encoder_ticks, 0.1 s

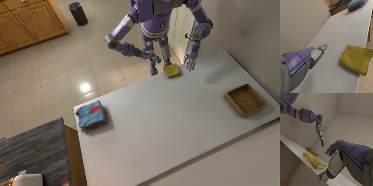R joints 33 66 -101 114 -110 -71 136, 246 -145 845, 71 43 -57, 47 31 82, 73, tips 15 3 124, 21 90 125, 4 91 125, -12 91 122. L joints 46 33 -39 129 34 -85 20, 410 64 923, 0 2 -100, -80 60 1, 29, tips 55 -104 74, 27 -144 97, 4 -153 102, -17 -145 97. Torso joints 468. Base. Camera 991 -527 1833, -46 10 -88, 38 92 -9
2425,2800,897,3348,795,1239,3595,73,15,3,124,21,90,125,4,91,125,-12,91,122,2569,2429,1602,3515,2432,1080,2272,29,55,-104,74,27,-144,97,4,-153,102,-17,-145,97,468,0,0,2048

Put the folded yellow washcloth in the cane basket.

2430,2757,908,3302,790,1239,3582,71,15,3,124,21,90,125,4,90,125,-12,91,122,2569,2429,1602,3515,2432,1081,2273,29,55,-104,74,27,-143,97,4,-152,103,-18,-144,98,468,0,0,2048
